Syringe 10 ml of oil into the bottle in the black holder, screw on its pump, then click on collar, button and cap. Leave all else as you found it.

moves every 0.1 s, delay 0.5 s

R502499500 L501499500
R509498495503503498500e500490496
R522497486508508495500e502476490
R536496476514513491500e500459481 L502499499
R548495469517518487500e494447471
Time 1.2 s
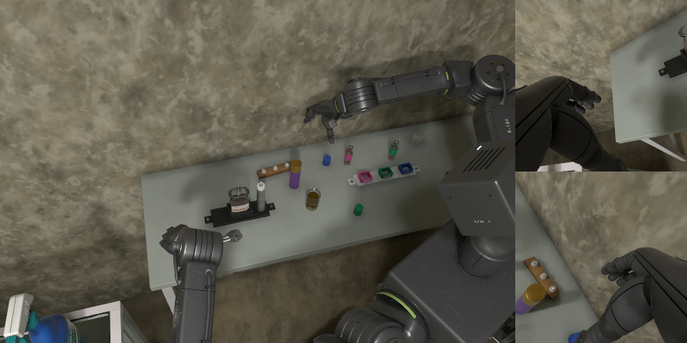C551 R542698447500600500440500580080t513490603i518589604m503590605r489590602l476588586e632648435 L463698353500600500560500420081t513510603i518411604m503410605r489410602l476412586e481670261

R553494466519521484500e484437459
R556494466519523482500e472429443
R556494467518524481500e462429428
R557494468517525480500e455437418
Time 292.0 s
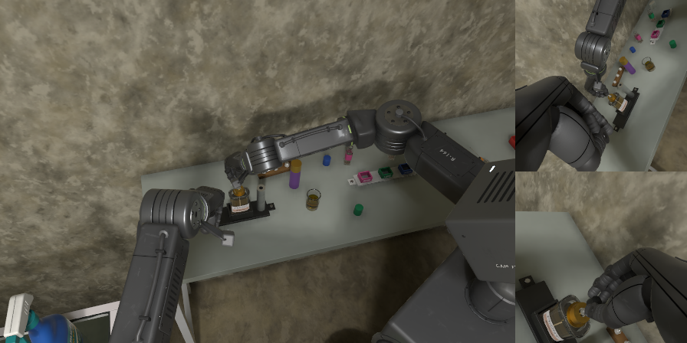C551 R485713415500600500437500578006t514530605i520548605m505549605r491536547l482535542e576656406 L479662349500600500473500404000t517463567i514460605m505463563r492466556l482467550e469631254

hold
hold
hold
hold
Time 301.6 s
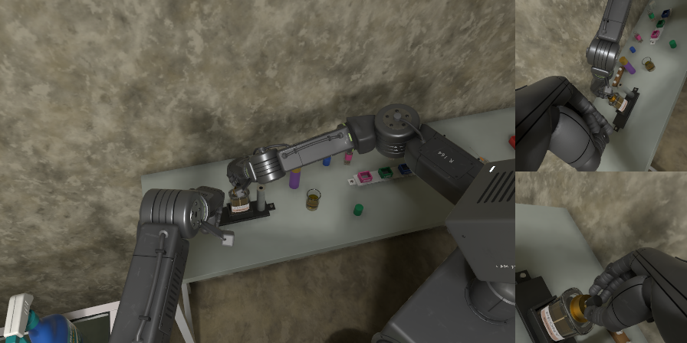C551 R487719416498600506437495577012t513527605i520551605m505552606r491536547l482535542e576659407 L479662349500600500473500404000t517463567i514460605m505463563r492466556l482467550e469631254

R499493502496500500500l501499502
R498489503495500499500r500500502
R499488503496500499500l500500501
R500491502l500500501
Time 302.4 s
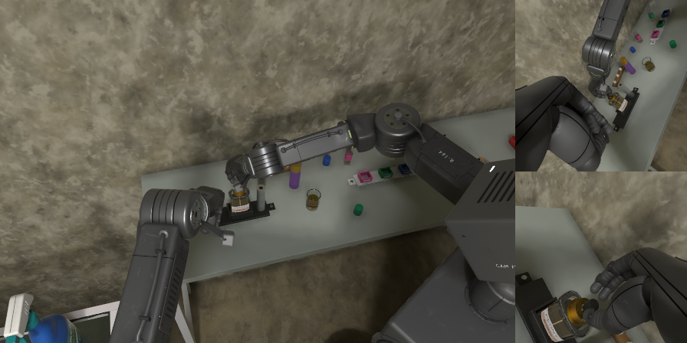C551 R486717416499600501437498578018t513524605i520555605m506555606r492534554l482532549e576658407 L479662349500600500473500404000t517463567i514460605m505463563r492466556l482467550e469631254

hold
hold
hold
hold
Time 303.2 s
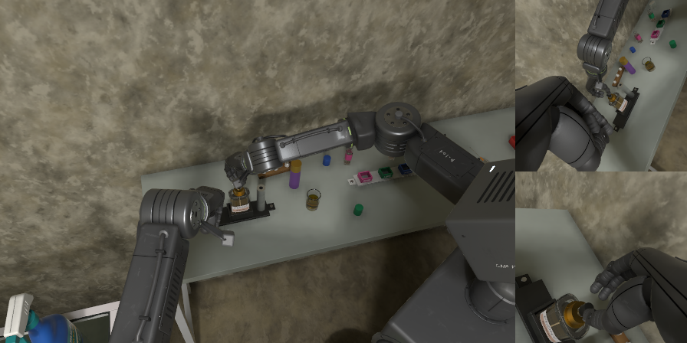C551 R486715417499600500437500578018t513524605i520555605m506555606r492534555l482532550e576658407 L479662349500600500473500404000t517463567i514460605m505463563r492466556l482467550e469631254

Rt500505500i500496500m500494500
Rt500505500i500496500m500494500
Rt499505500i500496500m500494500
R502501500t499505500i500495500
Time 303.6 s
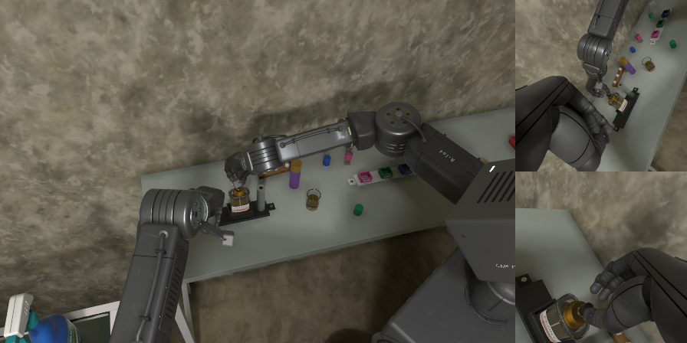C551 R486715417499600500437500578013t513526605i520553605m506552606r492534555l482532550e576658407 L479662349500600500473500404000t517463567i514460605m505463563r492466556l482467550e469631254

R502503500t500504500i500495500
R502506500i500495500m500499499
R502508500t500506498i499498499m499497498
R502510500t501509497i499498499m499496498r500500499l500501499
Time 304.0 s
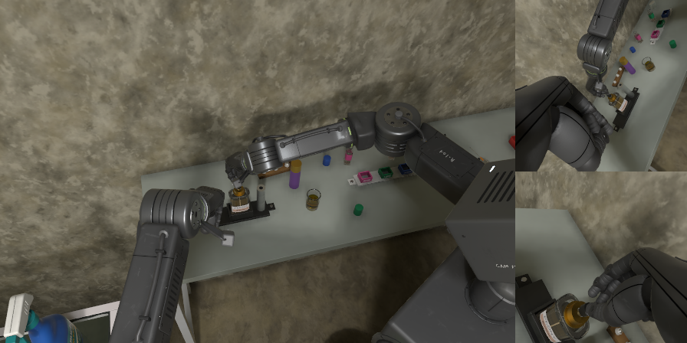C551 R486715417499600500437500578002t513532605i520548605m506545606r492534555l482532550e576658407 L479662349500600500473500404000t517463567i514460605m505463563r492466556l482467550e469631254

R501512500t501513495i499496498m499494497r500500498l500501498
R501514501t502517493i498494497m499492496l501500498
R501514502r500500498l501500498
R501515502r500500498l501500498
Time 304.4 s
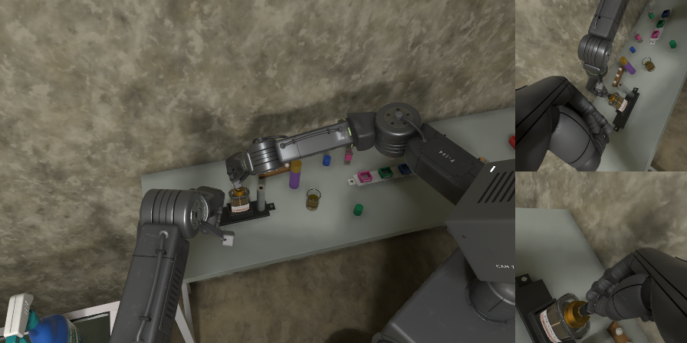C551 R486716417499600500437499578000t513535605i520543606m506543606r492534555l482532550e576658407 L480661349500600500473500404000t517463567i514460605m505463563r492466556l482467550e469631254

Rt502514494r500500498
R501516503m501495498r500500498l500500498
Rr500500498
Rr500500498l500500498
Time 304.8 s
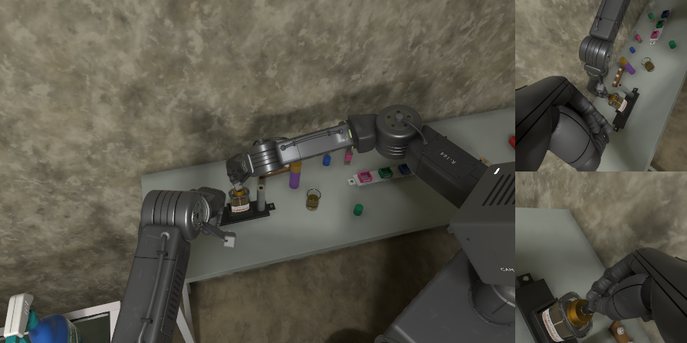C551 R486717416499600500437499578000t513538604i520543605m504540604r492534553l482533548e576659406 L480661349500600501472501404000t517463567i514460605m505463563r492466556l482467550e469631254

R500517503r500500498
Rr500501498l500501498
hold
Rr500501498
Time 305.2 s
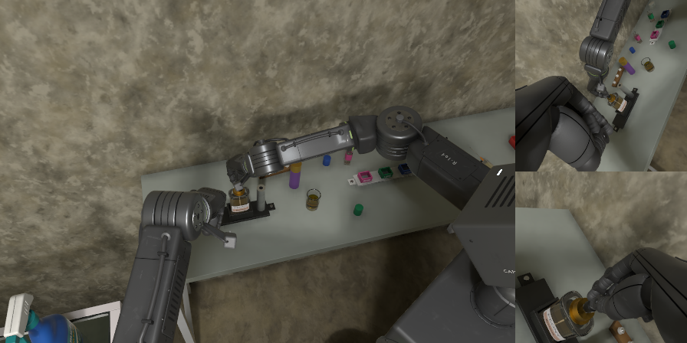C551 R486717416499600500437499578000t513540603i519544605m504539604r492534551l482533546e576659406 L480661348500600501472501404000t517463567i514460605m505463563r492466556l482467550e469631255

Rl500501499
Rr500501499
hold
hold
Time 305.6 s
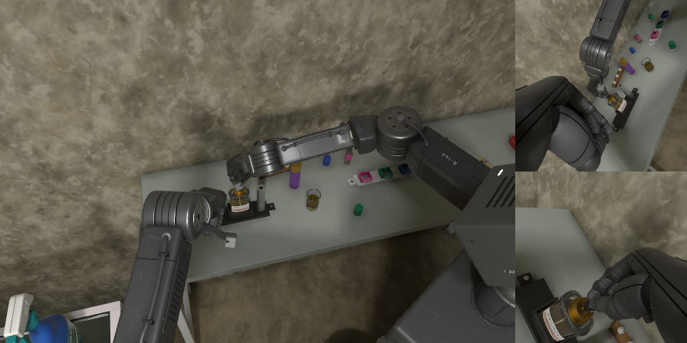C551 R486717416499600500437499578000t513540603i519544605m505539604r492535549l482534544e576659406 L480661348500600501473501404000t517463567i514460605m505463563r492466556l482467550e469631255

hold
hold
hold
R499505504499500498500
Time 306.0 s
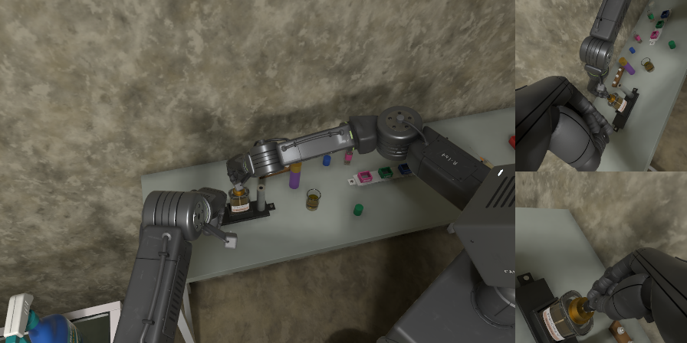C551 R486717416499600500437499578000t513540603i519544605m505539604r492536547l482535542e576659406 L480661348500600501473501404000t517463567i514460605m505463563r492466556l482467550e469631255

R498495506499500497500
R498492506
hold
hold
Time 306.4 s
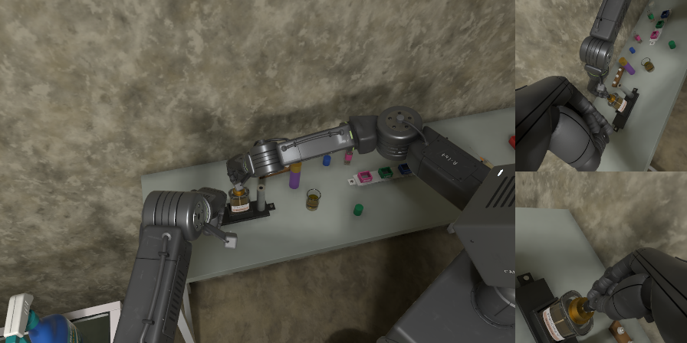C551 R486717416499600500437499578000t513540603i519544605m505539604r492536547l482535542e576659406 L480661348500600501473501404000t517463567i514460605m505463563r492466556l482467550e469631255

hold
hold
hold
hold
